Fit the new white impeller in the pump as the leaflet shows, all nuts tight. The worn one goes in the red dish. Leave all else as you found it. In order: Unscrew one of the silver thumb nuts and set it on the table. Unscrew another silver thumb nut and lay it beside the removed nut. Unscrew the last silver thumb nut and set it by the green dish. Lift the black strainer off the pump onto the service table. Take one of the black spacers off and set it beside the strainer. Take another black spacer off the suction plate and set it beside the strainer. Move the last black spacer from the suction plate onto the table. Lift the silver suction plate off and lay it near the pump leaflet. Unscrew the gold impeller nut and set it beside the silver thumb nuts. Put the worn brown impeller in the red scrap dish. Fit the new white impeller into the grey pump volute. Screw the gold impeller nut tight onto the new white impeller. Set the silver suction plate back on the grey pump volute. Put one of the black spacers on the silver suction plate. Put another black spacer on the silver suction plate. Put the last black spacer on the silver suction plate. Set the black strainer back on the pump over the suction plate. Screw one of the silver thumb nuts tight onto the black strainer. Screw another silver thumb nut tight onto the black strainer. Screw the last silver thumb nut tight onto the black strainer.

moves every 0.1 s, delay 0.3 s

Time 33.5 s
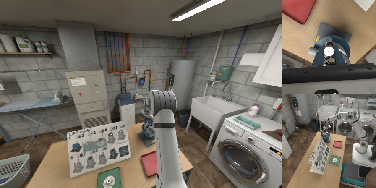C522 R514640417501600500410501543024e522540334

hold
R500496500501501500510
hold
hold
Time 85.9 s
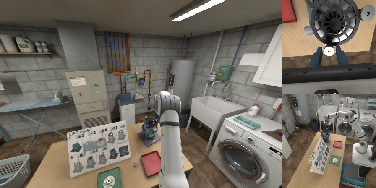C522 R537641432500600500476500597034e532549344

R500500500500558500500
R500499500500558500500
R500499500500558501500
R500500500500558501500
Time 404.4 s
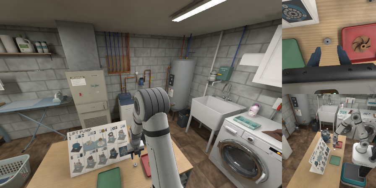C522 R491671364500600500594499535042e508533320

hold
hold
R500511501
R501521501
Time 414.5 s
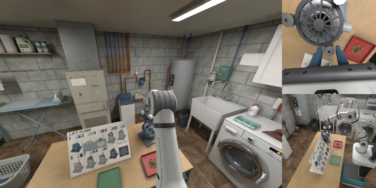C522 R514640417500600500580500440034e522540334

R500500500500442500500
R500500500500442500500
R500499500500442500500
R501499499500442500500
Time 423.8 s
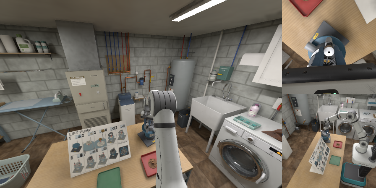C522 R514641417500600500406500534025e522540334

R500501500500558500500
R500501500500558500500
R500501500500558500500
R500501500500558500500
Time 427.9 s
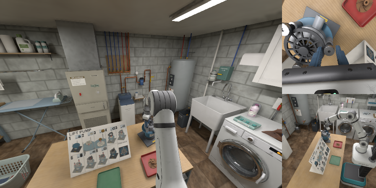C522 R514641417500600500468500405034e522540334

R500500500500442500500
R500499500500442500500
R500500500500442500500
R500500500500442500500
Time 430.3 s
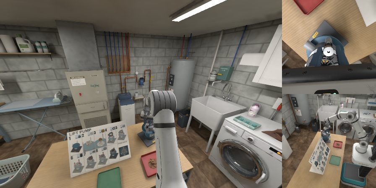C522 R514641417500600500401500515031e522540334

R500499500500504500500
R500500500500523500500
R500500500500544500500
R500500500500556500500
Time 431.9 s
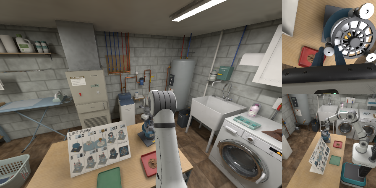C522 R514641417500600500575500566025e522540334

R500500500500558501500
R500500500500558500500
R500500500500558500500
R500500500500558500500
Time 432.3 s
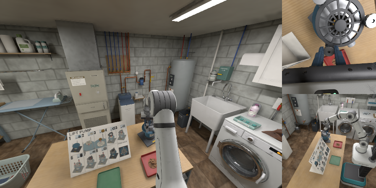C522 R514641417500600500599500488025e522540334

R500500500500558500500
R500500500500558500500
R500500500500558500500
R500500500500558500500
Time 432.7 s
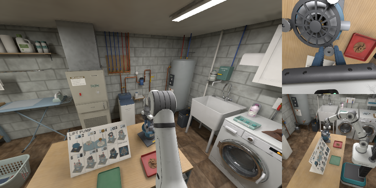C522 R514641417500600500558500418025e522540334

R500500500500558501500
R500500500500558501500
R500500500500558500500
R500500500499558500500
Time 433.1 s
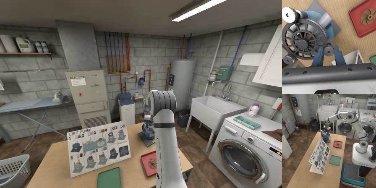C522 R514641417500600500478500402025e522540334

R500500500500555500500
R500500500500535500500
R500500500500514500500
hold
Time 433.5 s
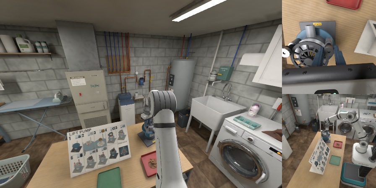C522 R514641417500600500413500450025e522540334

hold
R500500500500500500510
R500500500500500500509
hold
hold
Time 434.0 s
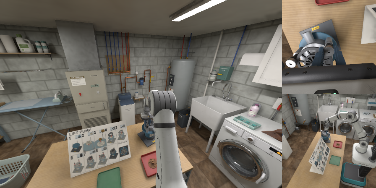C522 R514641417500600500405500470025e522540334

R500499500500496500500
R500499500500475500500
R500500500500453500500
R500500500500442500500
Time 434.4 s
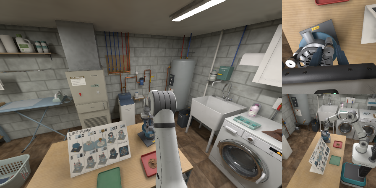C522 R514641417500600500405500470034e522540334

R500500500500439500500
R500499499500439500500
R500500499500439500500
R500500500500439500500
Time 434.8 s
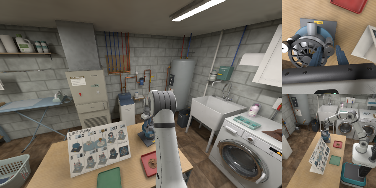C522 R514641417500600500435500424034e522540334

R500500500500439500500
R500499500500439500500
R500499499500439500500
R500500500500439500500
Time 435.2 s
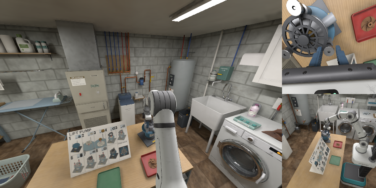C522 R514641417500600500516500401034e522540334

R500500500500439500500
R500500500500439500500
R500500500500439500500
R500500500500439500500
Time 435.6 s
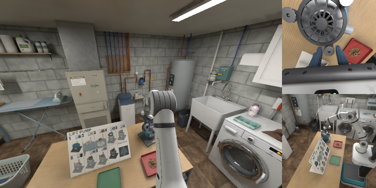C522 R514641417500600500586500450034e522540334

R500500500500439500500
R500500499500439500500
R501499499501439500500
R500499500501438500500
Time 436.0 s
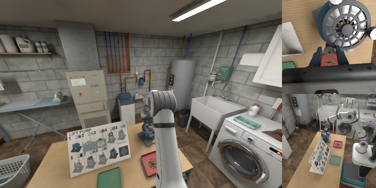C522 R514641417500600500594500534034e522540335

R500500500500443500466
R500500500500463500500
hold
hold
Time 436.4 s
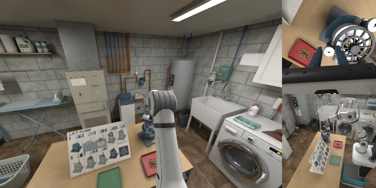C522 R514641417500600500533500594034e522540334

R500500500500500500500
hold
R500500500500504500500
R500500500500523500500
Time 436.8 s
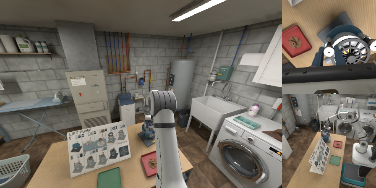C522 R514641417500600500501500600025e522540334

R500500500500544500500
R500500500500555500500
R500500500500557500500
R500500500499557500500
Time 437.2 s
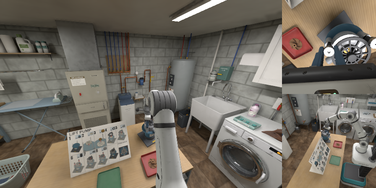C522 R514641417500600500514500599025e522540334

R500500500499557500500
R500500500500557500500
R500500500500557500500
R500500500500557500500
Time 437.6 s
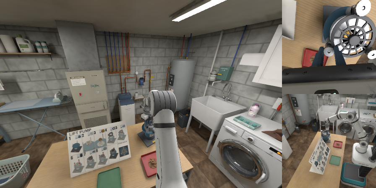C522 R514641417500600500581500559025e522540334

R500499500500558501500
R500499500500558500500
R500499500500558500500
R500499500500558500500
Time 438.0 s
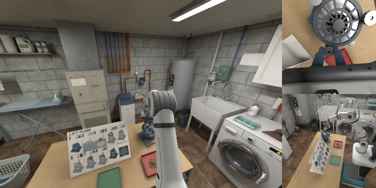C522 R514641417500600500598499481025e522540334

R499499500500558500500
R499500500500559500500
R499500500500555500500
R500500500500536500500
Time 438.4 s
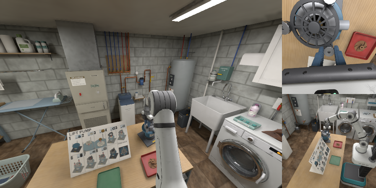C522 R514641417500600500554500416026e522540334

hold
hold
hold
R501500500500502500511
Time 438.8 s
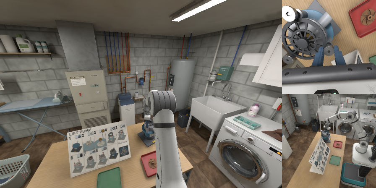C522 R514641417500600500487500401025e522540334

hold
hold
hold
hold
hold
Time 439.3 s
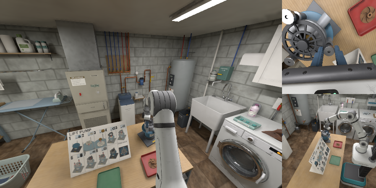C522 R514641417500600500484500401033e522540334

R500487500
R500474499500499500500
R501463493501496500500
R504461485500492500540
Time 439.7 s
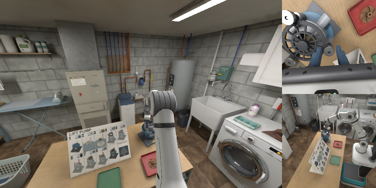C522 R514641417500600499484499401036e522540334

R509465470500483500540
R513472457500475500540
R515476450500472500540
R514478452500473500540
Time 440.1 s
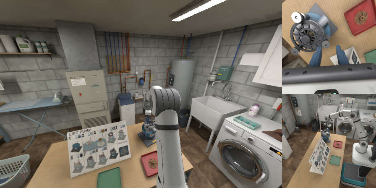C522 R515626413500600500492500400037e522535328

R511484462499478500540
R508489474499485500540
R504495487499492500532
hold
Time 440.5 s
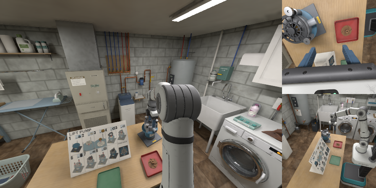C522 R521616394500600501530501405073e525525308

hold
hold
hold
hold
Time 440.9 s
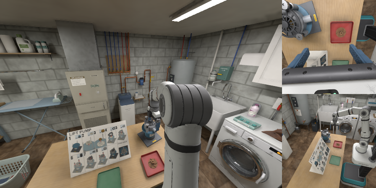C522 R523614389500600500540500408109e526523301

hold
hold
hold
hold
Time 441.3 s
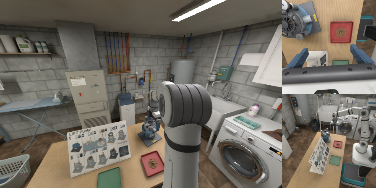C522 R523615389500600500539500408110e526523301

hold
hold
hold
hold
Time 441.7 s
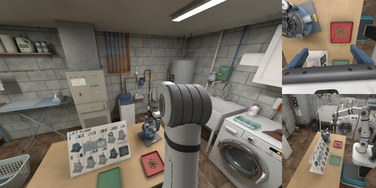C522 R523615389500600500539500408110e526523302

done
